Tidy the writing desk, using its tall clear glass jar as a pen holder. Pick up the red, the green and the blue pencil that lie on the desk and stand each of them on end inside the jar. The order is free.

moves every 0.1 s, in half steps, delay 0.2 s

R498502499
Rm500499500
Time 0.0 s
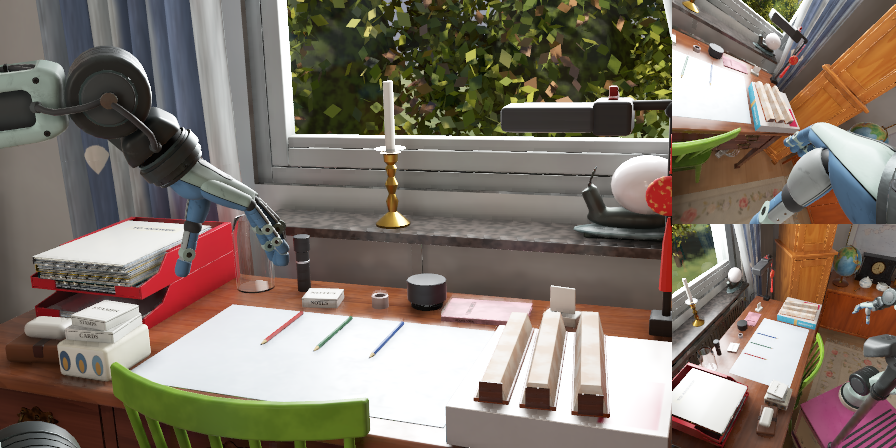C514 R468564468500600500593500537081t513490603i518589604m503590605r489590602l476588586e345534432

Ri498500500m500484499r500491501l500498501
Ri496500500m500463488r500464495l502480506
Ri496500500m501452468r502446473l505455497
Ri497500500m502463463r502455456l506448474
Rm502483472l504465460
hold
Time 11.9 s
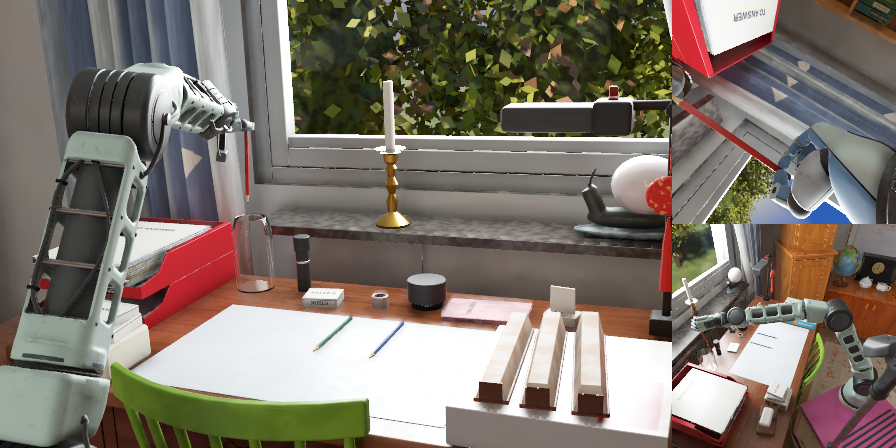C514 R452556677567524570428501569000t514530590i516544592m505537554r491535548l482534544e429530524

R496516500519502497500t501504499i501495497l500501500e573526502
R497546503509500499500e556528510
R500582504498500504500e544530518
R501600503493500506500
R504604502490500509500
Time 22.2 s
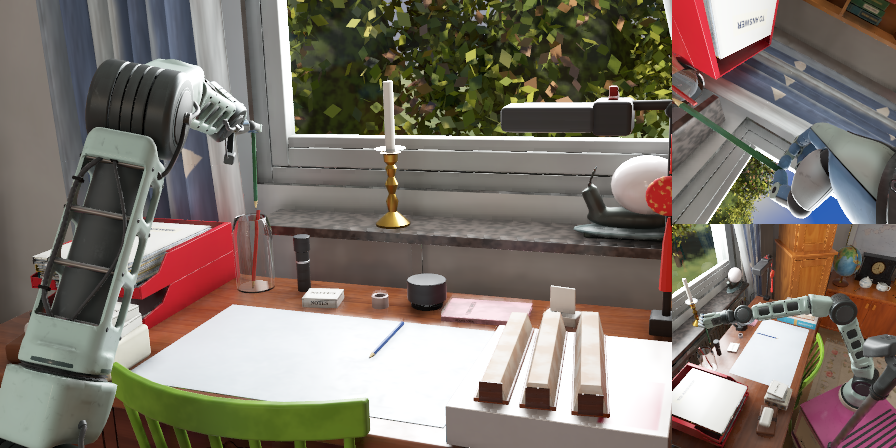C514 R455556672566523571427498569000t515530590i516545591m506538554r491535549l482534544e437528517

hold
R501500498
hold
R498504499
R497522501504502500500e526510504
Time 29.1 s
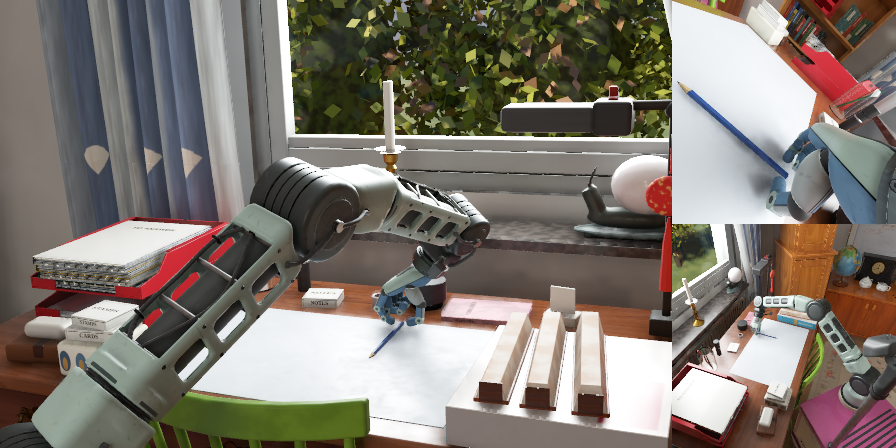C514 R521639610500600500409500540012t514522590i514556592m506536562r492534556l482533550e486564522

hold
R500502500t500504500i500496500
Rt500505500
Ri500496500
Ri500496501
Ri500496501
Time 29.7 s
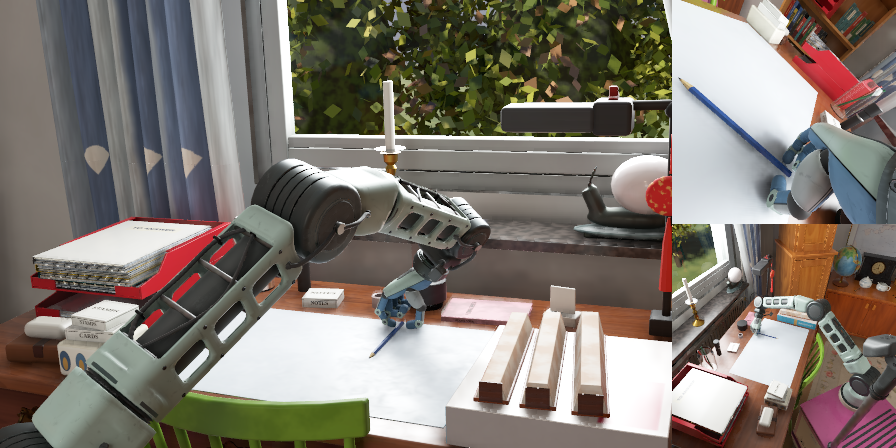C514 R521640610500600500409500540008t514525590i515554591m506536562r492534556l482533550e486564522

Rt500501500i500496501
Rt500502500i500496500
Rt500503500i500495500
Rt500504500
Rt500504500i500496500
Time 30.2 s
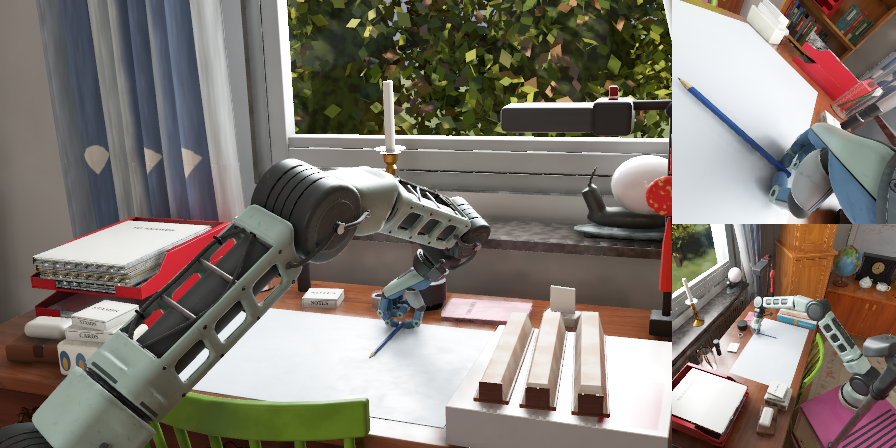C514 R521640610500600500409500540001t514528590i515547591m506536562r492534556l482533550e486564523

Rt500501499i500499499
Rt501503498i501497498m500500497r500500497l500500498
R498502499
R498494499t501505498i501496498l501500498
R498484499m500500497r500500498l501500498
R498466499
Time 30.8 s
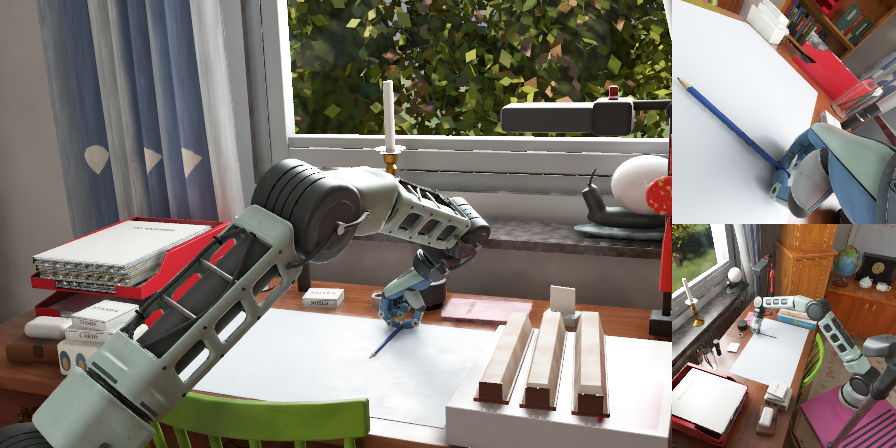C514 R521640610500600500409500540000t515530590i516545591m506536560r492534553l482533548e486564522

R498450499501500498500m500500497r500500498l500500498
R493428501510504496500
R485410509521506491500m500500497r500500498l500500498
R470406520527508487500
R458416532529508488500e452434469
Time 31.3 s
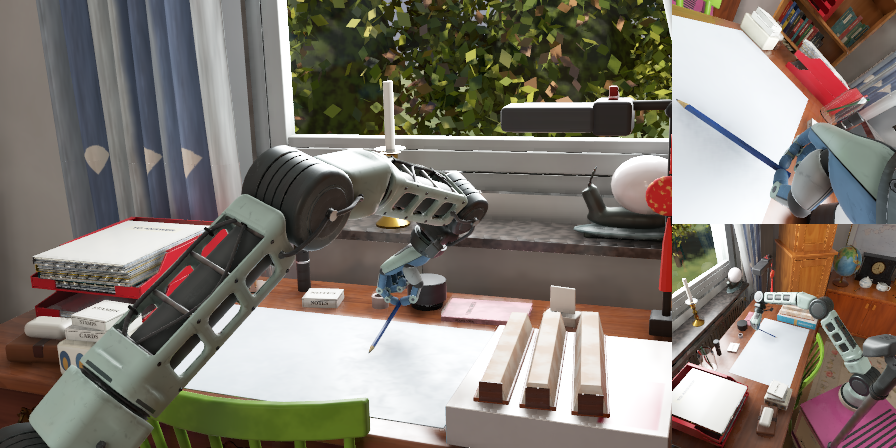C514 R520626610502600505409500542000t515531590i516545591m506536556r492534551l482533546e484559520

R452418538530508486500
R448420541530508486500m500501499r500501499l500501499
R446424542528508486500
R445426544528508484500
R441428547530508484500
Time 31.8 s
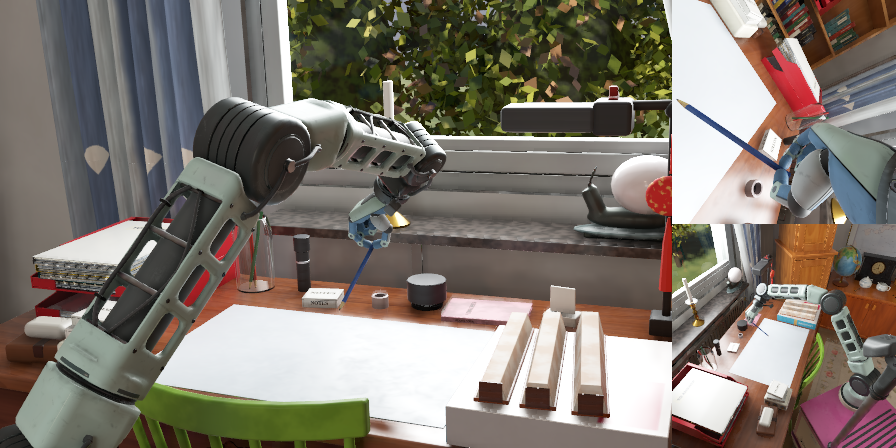C514 R509603621516594531413499549000t515531590i516545591m506537554r492534549l482534544e471542511

R441430549530510484500t500503499r500501499
R441432549528510484500
R439434548527508483500
R438436550527508481500
R436438554529508482500
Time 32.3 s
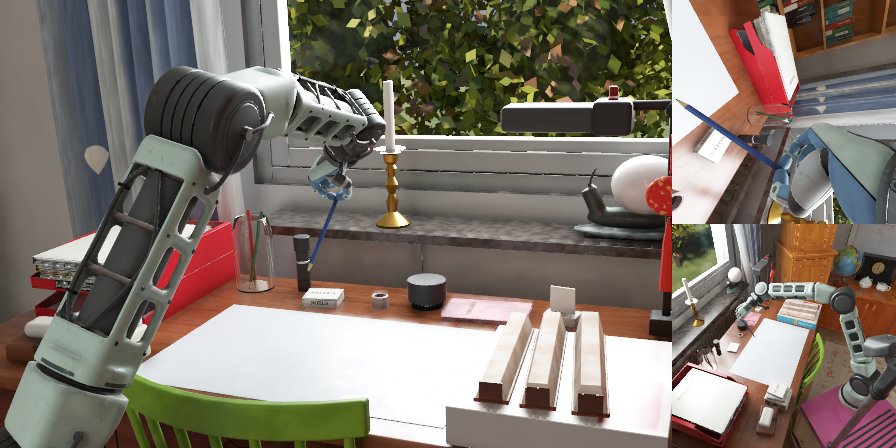C514 R494583635533579552417498556000t515531590i516545591m506537554r492535548l482534544e459531506

R436440554529508482500
R434442555527510481500
R433444557528510479500
R433450557528508479500
R430456560528508479500
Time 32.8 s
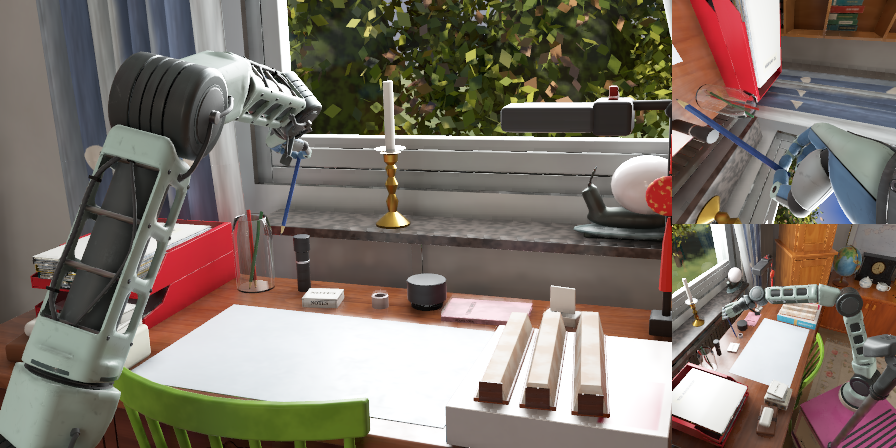C514 R477565651551556566422498562000t515531590i516545591m506537554r492535548l482534544e449527505

R428464563527510477500
R426482564527510477500
R426498564526508478500
R438504554520506484500e486522548
R453502541510504491500e481518540
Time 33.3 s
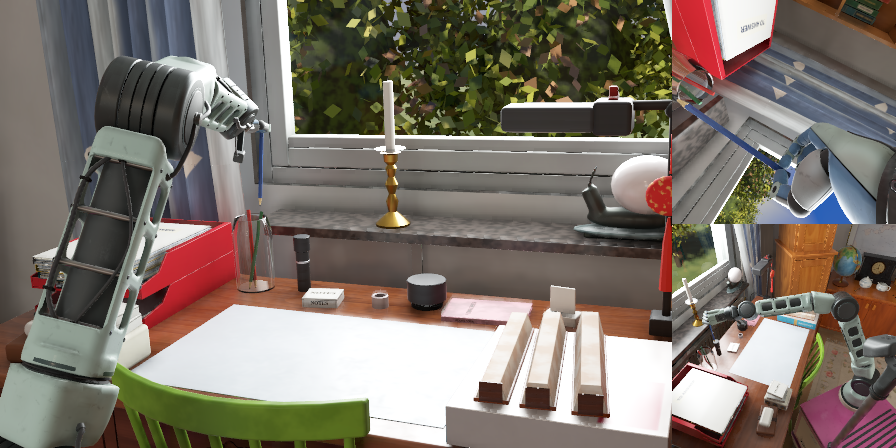C514 R459556669565526571427497568000t515531590i516545591m506537554r492535548l482534544e441528514

R474500520504502495500e484508522
hold
R499500497
hold
hold
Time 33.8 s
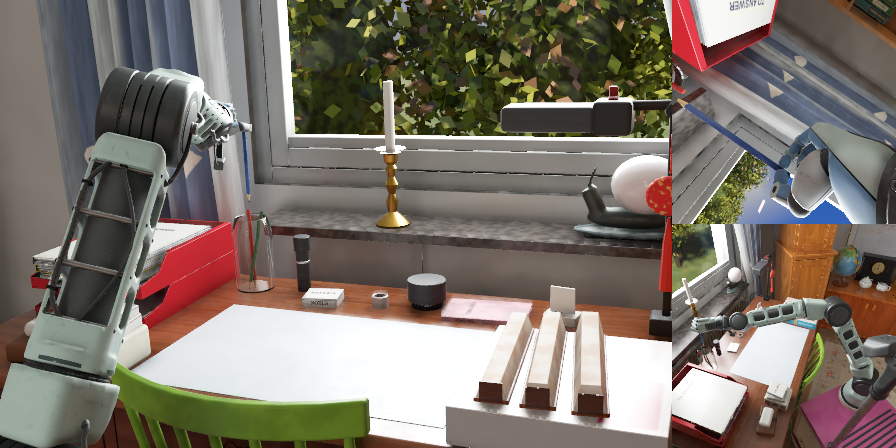C514 R451556677569517571429497570000t515531590i516545591m506537554r492535548l482534544e438532522

R497500497
hold
R498500495
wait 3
R497520501
R497544507497500501500
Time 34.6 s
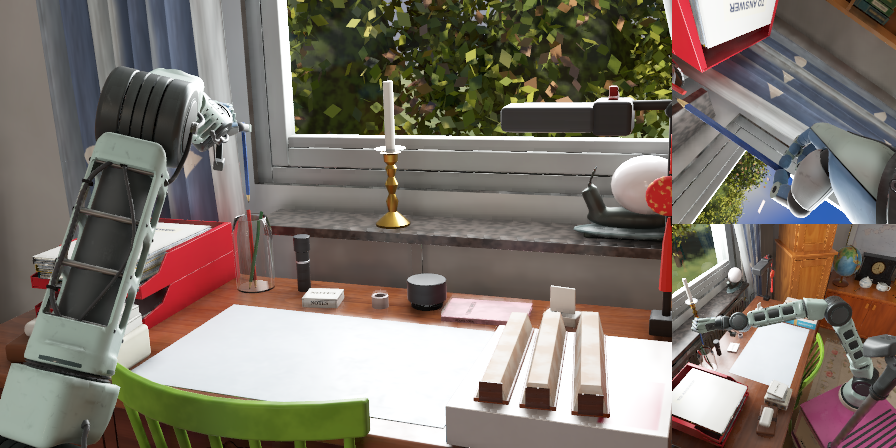C514 R451556676568517571429497570000t515531590i516545591m506537554r492535548l482534544e438532522

R501568509494500504500
R504586506491500505500
R505596504491500507500
R501598503490500509500e532528522
R500594500492500510500e533528520
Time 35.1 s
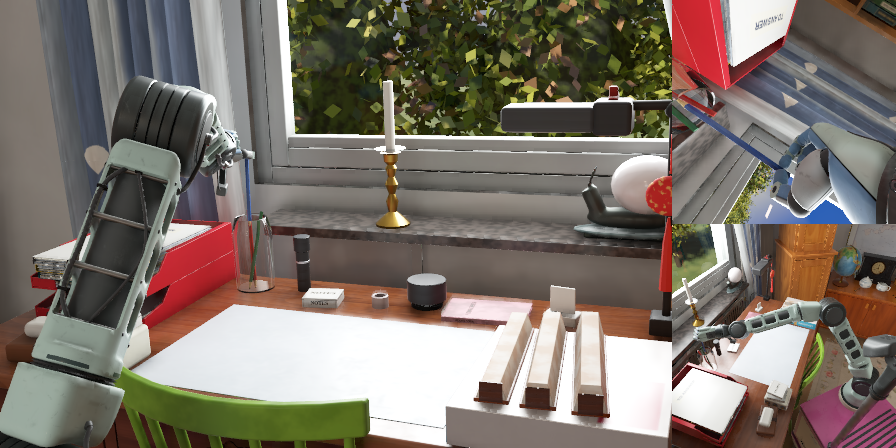C514 R451573678568523570429498570000t515531590i516545591m506537554r492535548l482534544e442535526

R501592498492500510500e529528519
R497576497493500506500
R497554497
R497536497
R499522497
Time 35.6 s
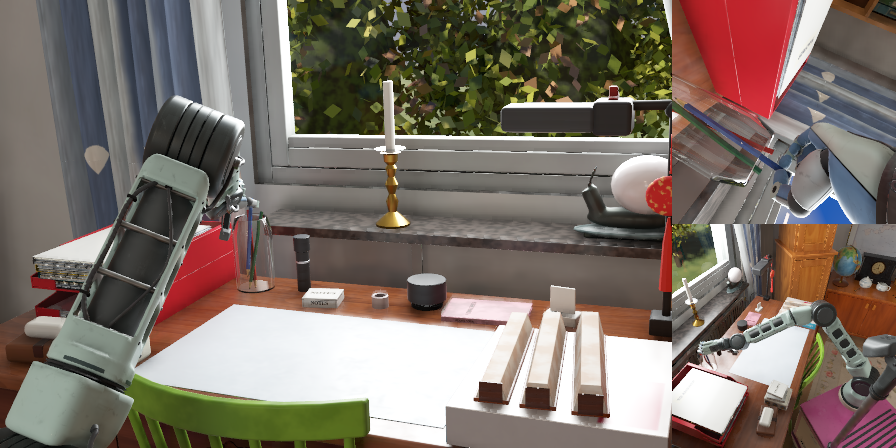C514 R451598679566532568429498570000t515531590i516545591m506537554r492535548l482534544e451544532

R499508497
R499502497
hold
hold
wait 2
R500500500
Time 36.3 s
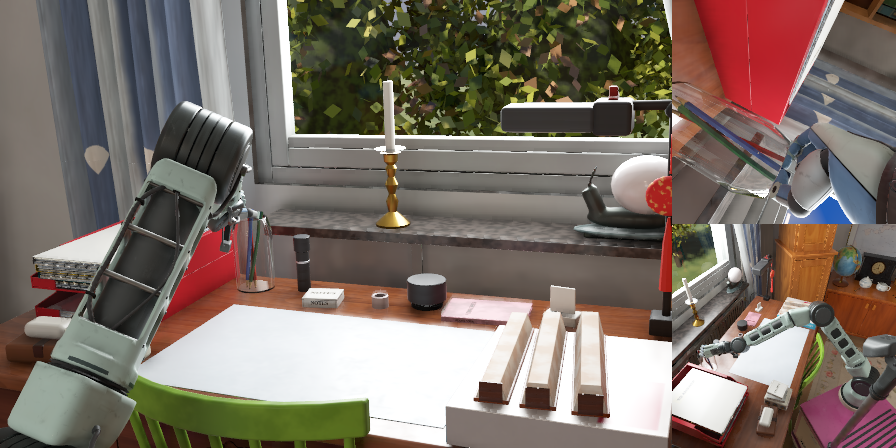C514 R451601678566532568429498570000t515531590i516545591m506537554r492535548l482534544e453545533

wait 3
Rt500501499i500498499
Rt501500500i500499500
Rt500498500i500502500
Rt500497500i500503500
Rt500496500i500505500
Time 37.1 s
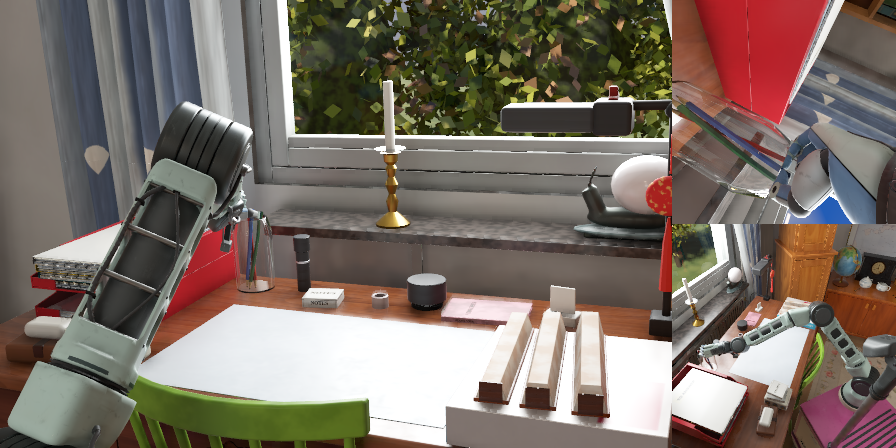C514 R451601679566532568429498570000t515530590i516545592m506537554r492535548l482534544e453546533

Ri499506500m500499503r500500501l500500501
Rt500498500i499505500m500500505l500499503
Rr500499505
Rm500500505l501498503
Rm500499504l501500504
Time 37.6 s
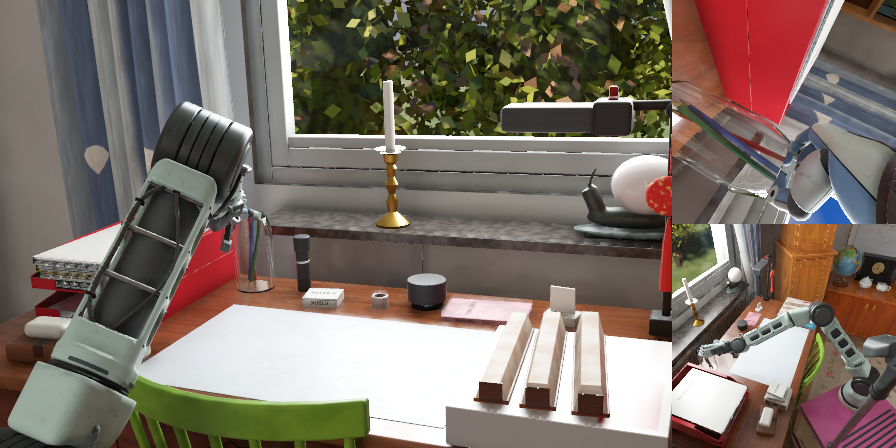C514 R451601679566532568429498570006t515526590i515552591m506537556r492535549l482534545e453546533

R499490497
R499472497r500500502
R494458493l500500501
R486450486
R487460484
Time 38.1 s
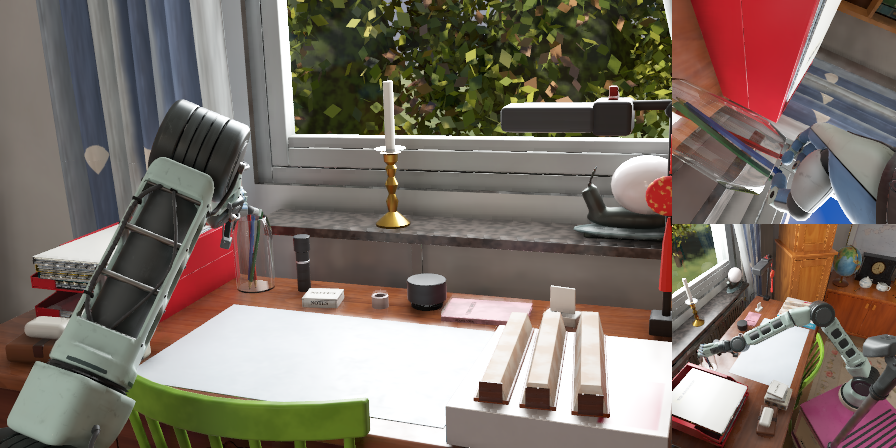C514 R451598679566532568429498570006t515526590i515553591m506536562r492534554l482533549e451544532

R490482492
R497496497
hold
Rr500500501
R493498491t499491500i499509500m499500501
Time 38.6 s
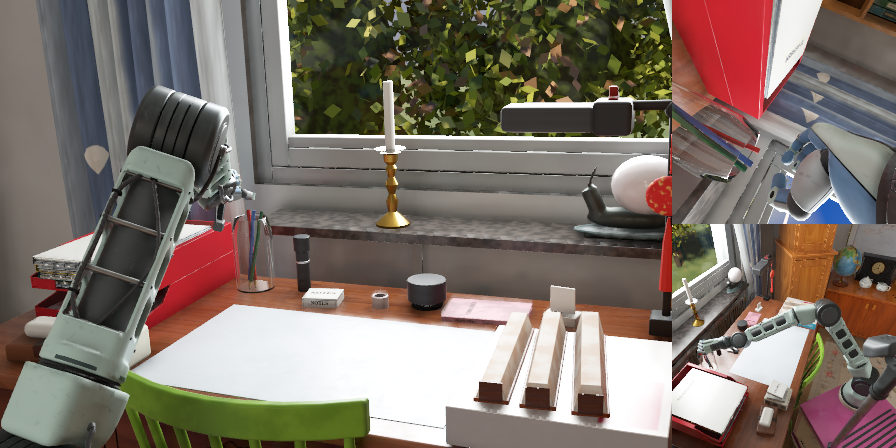C514 R449590676566532568429498570006t515526590i515553591m506536562r492534555l482533550e446539529

R479490478t498487501i498515500e495484481
R462482460t497487501
R447474445t499491500
R440470436
R439470433
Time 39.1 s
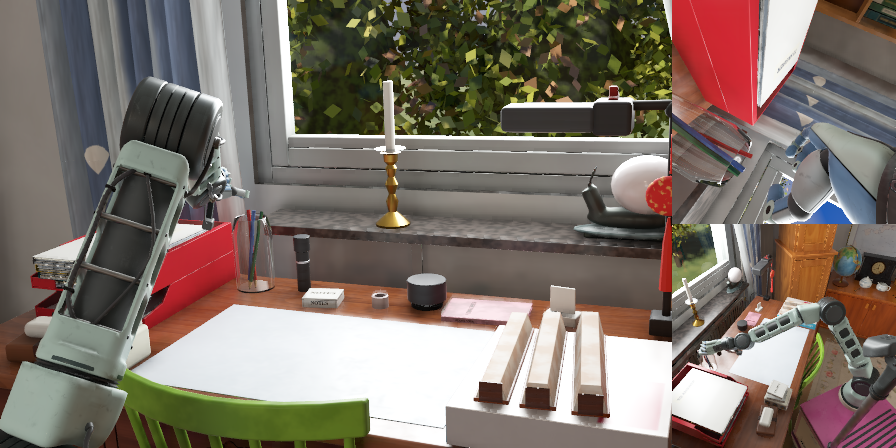C514 R443587670566532568429498570025t513514591i513567592m505536563r492534556l482533550e445536525

R443474439
R455480453
R472488469499500502500
R488496486e496494488
hold
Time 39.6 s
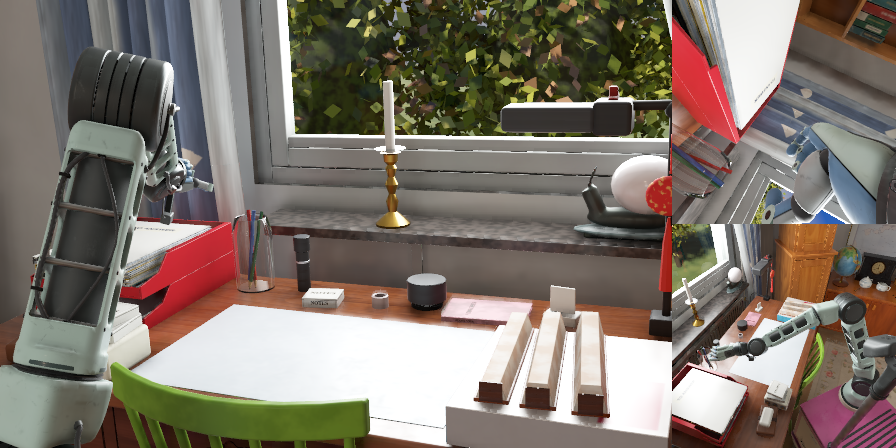C514 R429580656566532568429498570029t513510591i513568591m505536563r492534556l482533550e433525512

hold
hold
hold
hold
hold
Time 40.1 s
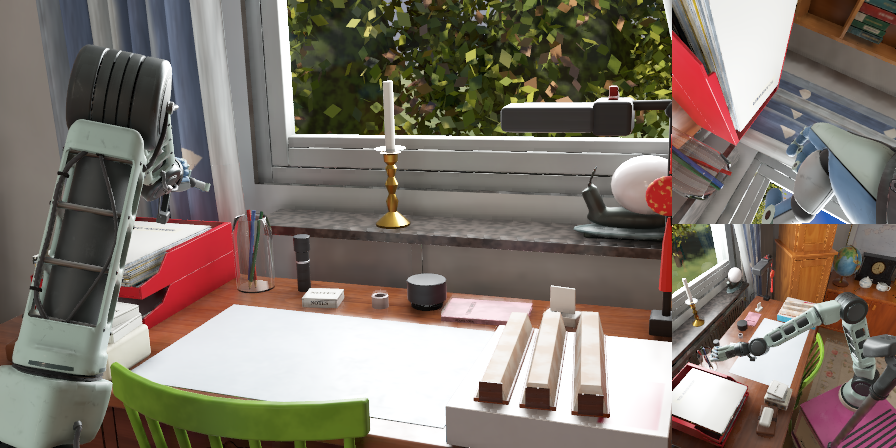C514 R428580655566533568429498570029t513510591i513568591m505536563r492534556l482533550e433524510

hold
hold
hold
hold
hold
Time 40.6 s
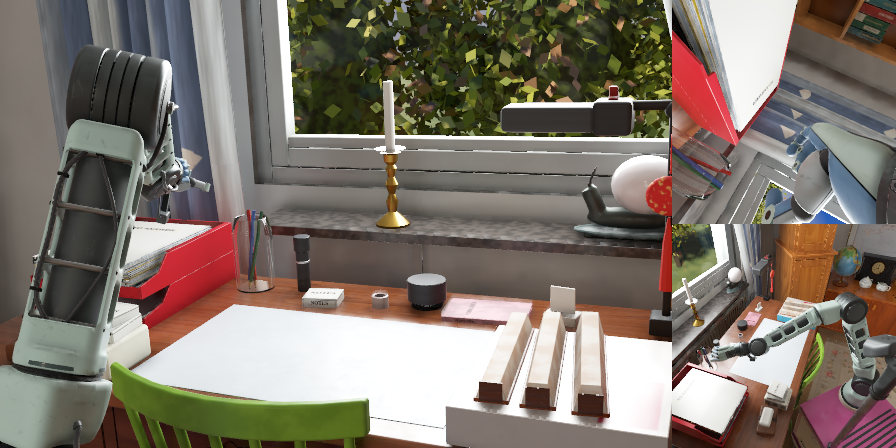C514 R428580655566533568429498570029t513510591i513568591m505536563r492534556l482533550e433524510

done
